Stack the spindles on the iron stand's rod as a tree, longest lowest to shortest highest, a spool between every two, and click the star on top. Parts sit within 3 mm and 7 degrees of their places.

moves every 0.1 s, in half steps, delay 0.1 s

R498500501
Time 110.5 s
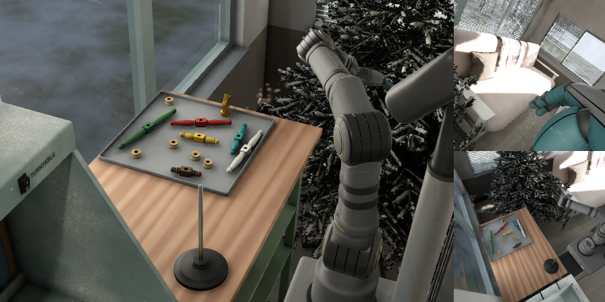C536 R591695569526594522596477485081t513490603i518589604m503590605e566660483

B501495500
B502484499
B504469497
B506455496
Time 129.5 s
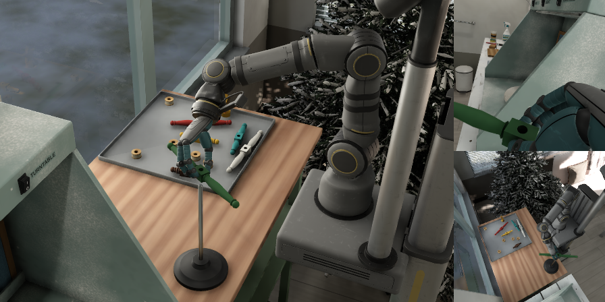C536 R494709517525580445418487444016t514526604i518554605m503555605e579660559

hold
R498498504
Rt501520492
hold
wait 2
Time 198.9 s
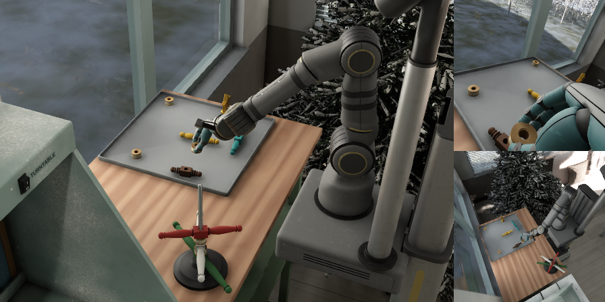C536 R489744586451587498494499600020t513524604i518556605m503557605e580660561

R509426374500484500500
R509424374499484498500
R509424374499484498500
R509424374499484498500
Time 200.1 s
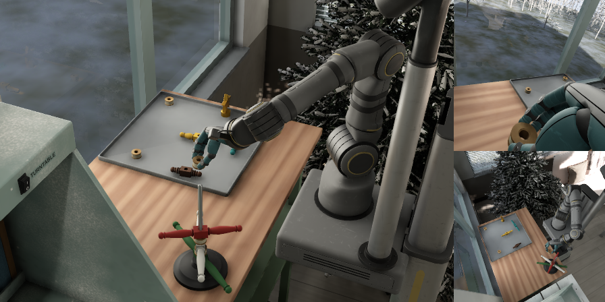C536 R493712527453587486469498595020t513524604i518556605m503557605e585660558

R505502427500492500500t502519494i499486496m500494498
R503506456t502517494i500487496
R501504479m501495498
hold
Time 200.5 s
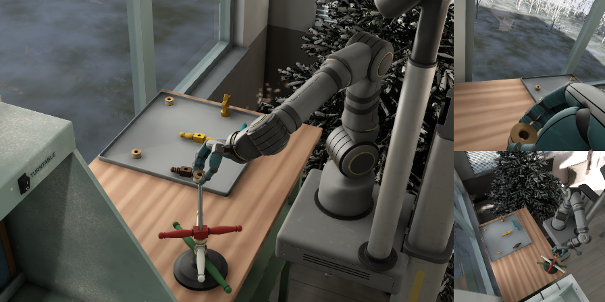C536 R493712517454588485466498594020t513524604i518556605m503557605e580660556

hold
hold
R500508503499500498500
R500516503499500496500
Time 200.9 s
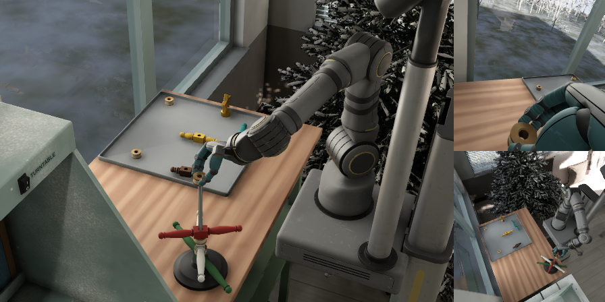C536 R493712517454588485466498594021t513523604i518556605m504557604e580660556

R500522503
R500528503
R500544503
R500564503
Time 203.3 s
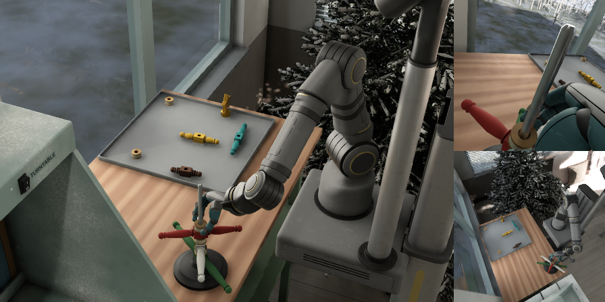C536 R494746517456588485466499594037t513515604i518564605m503564605e568662552

R550456562500522500500
R543474581497534500500
R530494591497544500500t500503500i500498500m500498500
R518510596497550500500t500505500m500499500
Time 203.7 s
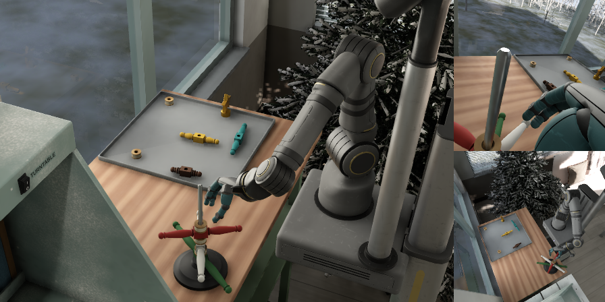C536 R501740526454588489477500597044t512511604i517567605m503568605e578660556

R513518598498552501500t501513499i500492499m501497500
R513520598498552501500t500502500i500498500m500499500
R513522598500552503500t500498500i500501500m500498500
R511522599498554504500
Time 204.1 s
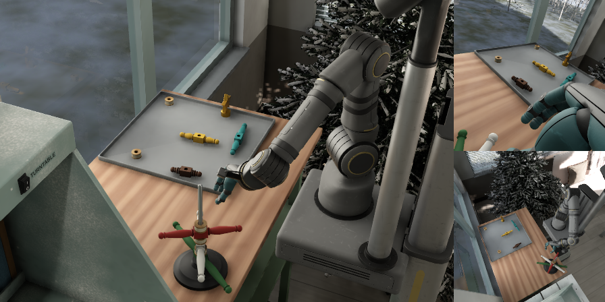C536 R504742541452588501504501600033t513518604i517562605m503566605e578660557

R511522599500554503500
R510522598498554501500
R510522598498552501500
R510522598500552503500
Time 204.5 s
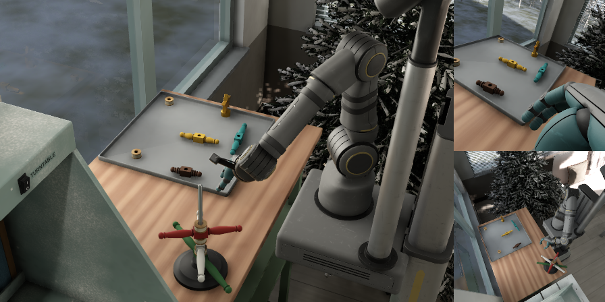C536 R506746556453587514532502595038t513514604i517565605m503565605e575660557

R511522599500552503500
R510522598500552503500
R510522598500552503500
R508522599500552503500
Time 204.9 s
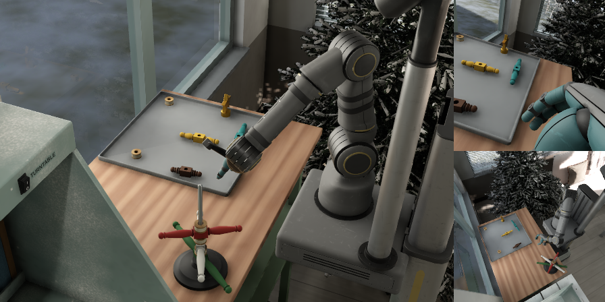C536 R507749571457587526557503582038t513514604i517565605m503565605e571661559

R508522599501552504500
R508522599501552504500
R510522598501552504500
R510522598500552503500
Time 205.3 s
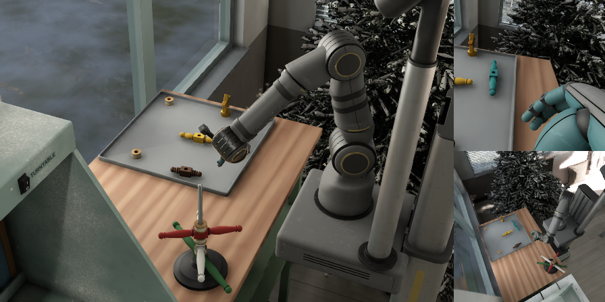C536 R509753587464586537577505563038t513514604i517565605m503565605e564662561

R509522601500552503500
R509522601501552502500
R509522601503552503500
R508522599503552503500
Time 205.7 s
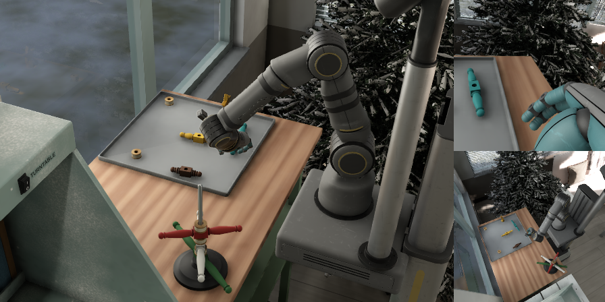C536 R511756602475585546592506539038t513514604i517565605m503565605e557665565

R508522599503552503500
R508522599503552503500
R508524599503552503500
R508524602503552503500
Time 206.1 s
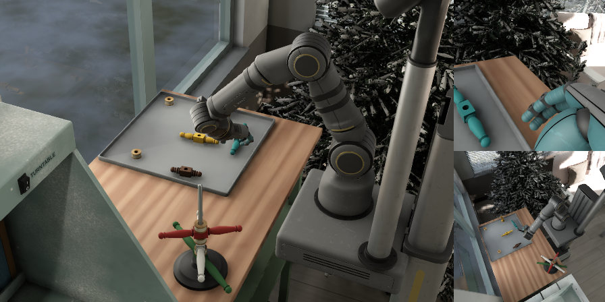C536 R512760618488584552599507512038t513514604i517565605m503565605e548670572

R509528603503552503500
R510538605503548503500e448558553
R511548602501540502500
R510550585503528500500
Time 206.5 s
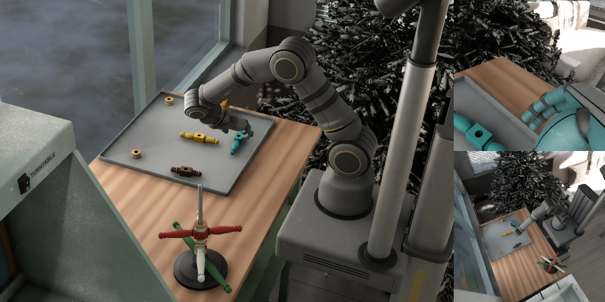C536 R514765633502584554598508485038t513514604i517565605m503565605e540679580

R508546563503516500500
R506532536501508502500
hold
hold
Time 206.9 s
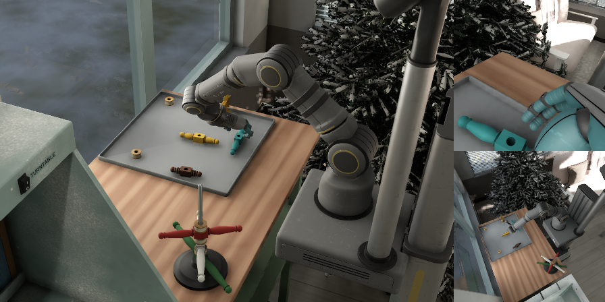C536 R515771643507583555596508475038t513514604i517565605m503565605e537685585

hold
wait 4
R502500499
hold
hold
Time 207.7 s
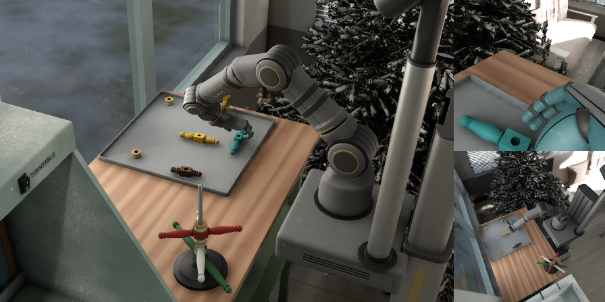C536 R516772643506584555596509475038t513514604i517565605m503565605e537685585

hold
R504512505
R506526508t500502500i500497500m500498500
R506536511t500504500i500495500m500496500
R505536509t500501500i500498500m500498500
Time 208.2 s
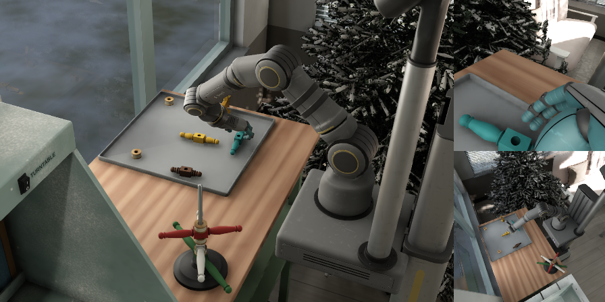C536 R516774644507583555596509475036t513515604i517564605m503564605e536686586

R502526506t500507499i500496499m500498500
Rt500501500i500499500
Rt500505500i500496500
Rt501512497i500491498m500495499
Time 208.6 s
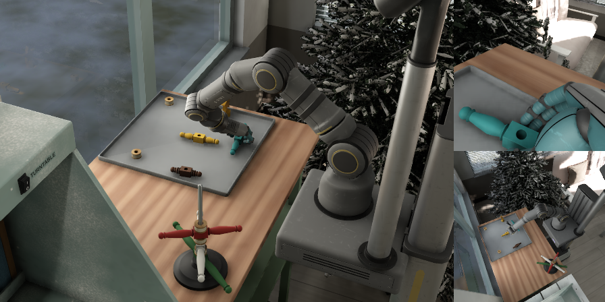C536 R517778645507583555596509475029t513519604i517560605m503561605e535688587

Rt502521494i500485496m500492498
Rt502524491i500483494m500490497
Rt502514496i500488497m500494499
hold
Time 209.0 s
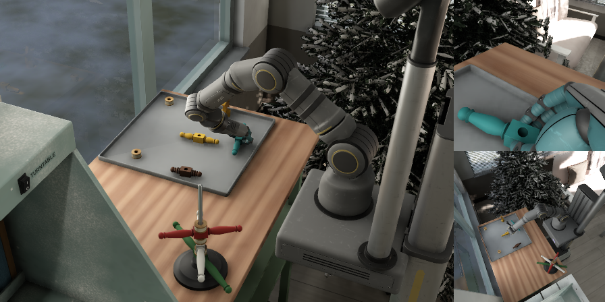C536 R517778645507584555596509475016t513527602i518554604m503556604e535688587

hold
Rt502518494i499487496m500493499
Rt502519493
Rt502520493i499486495m501493498
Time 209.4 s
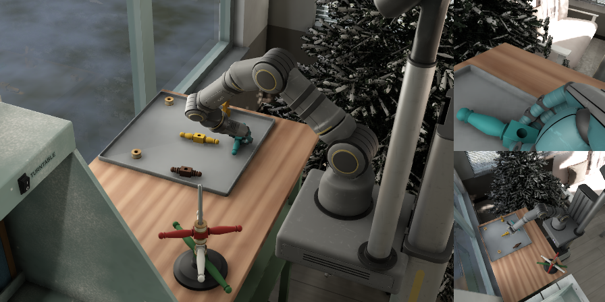C536 R517778645507583555596509475016t513526603i518554605m503555605e535688587

Rt502521492i499485494m501492497
Rt502522492i499484494
R500498503t503523491
R500478503m500492497
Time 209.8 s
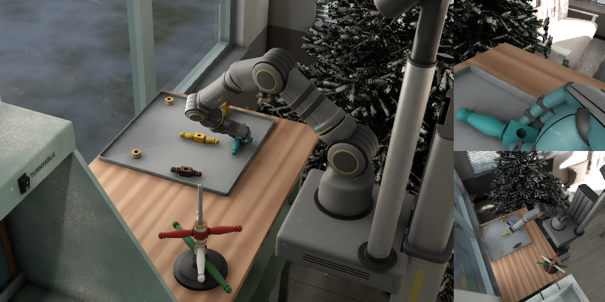C536 R517778645507584555596509475016t513526603i518553605m504555605e535688587

R499454498500498500500t503524490i498483494
R496426480500490500500m500491497
R496408457500480500500i499482493
R491412432502468499500t503525489
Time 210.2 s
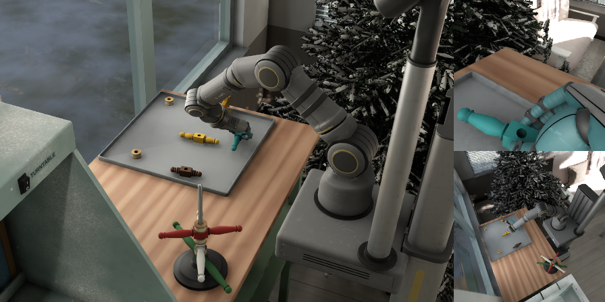C536 R516771643505584555597509477015t513526603i516554605m504555605e539682584

R488424412502458499500
R486438400500450497500
R487444395499448498500
R486446393499446498500
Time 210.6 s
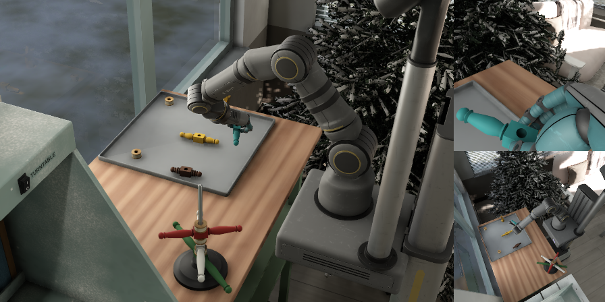C536 R514759630493583555600509500015t513526603i518553605m504555605e548671574

R487446395500448500500
R486446393502448499500
R487448395502448499500
R485448396500448497500
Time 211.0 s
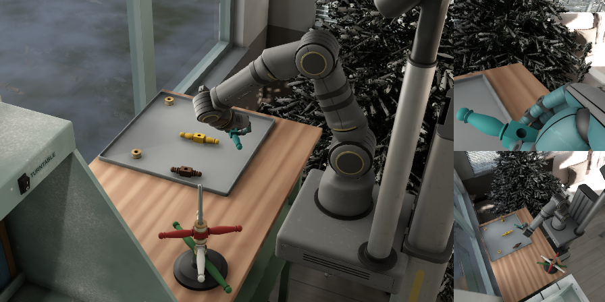C536 R511751613478583551596508528015t513526603i518553605m504555605e560664566

R485448396499448498500
R485448396499446498500
R485446396500446500500
R485446396500446500500
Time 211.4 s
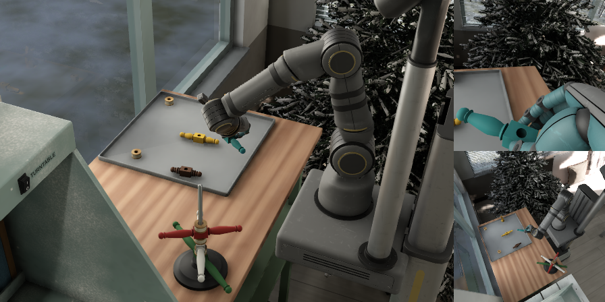C536 R508743597465583543584508554015t513526603i518553605m504555605e571661561

R484446397500448500500
R482448396500448500500
R482448396500448500500
R482448396500448500500
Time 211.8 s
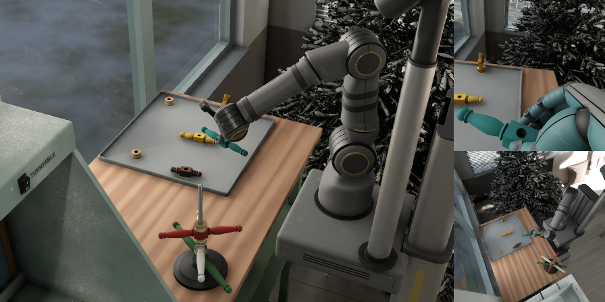C536 R505734580454583532565508575015t513526603i518553605m504555605e580660559

R484446397502446499500
R482446399502446499500
R482446399500446500500
R481448397499446498500
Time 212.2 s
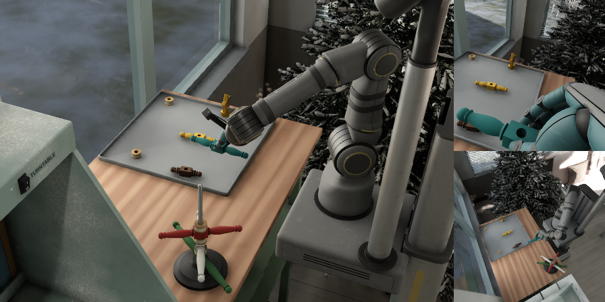C536 R502726563447583518542507591015t513526603i518553605m504555605e586660559

R481448397500446500500
R481446397500446500500
R481446397500446500500m500491496
R481446397500448500500
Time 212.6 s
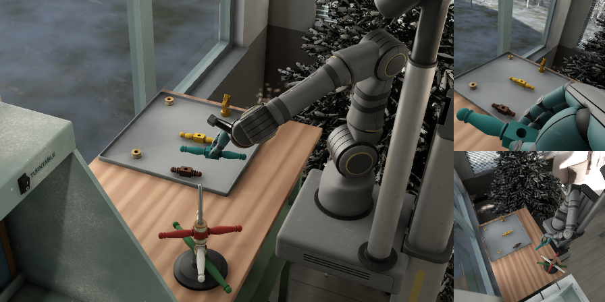C536 R499718546445583502514506599015t513526603i518553605m504555605e588661559

R481450397500448500500
R480462393500448500500
R478476394500452500500
R481492407500462500500
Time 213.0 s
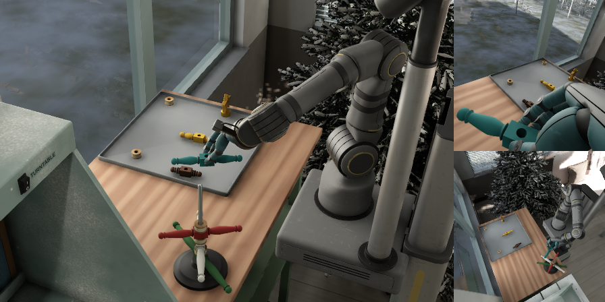C536 R496711529446584487486506599015t513526603i518553605m503555605e587660559

R485504427498472501500
R491508454
hold
hold
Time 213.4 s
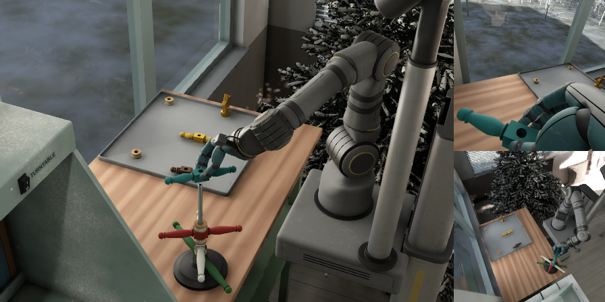C536 R494711518449583480472506596015t513526603i518553605m503555605e583660557

R499500498500498500500
hold
hold
R500506503504500502500
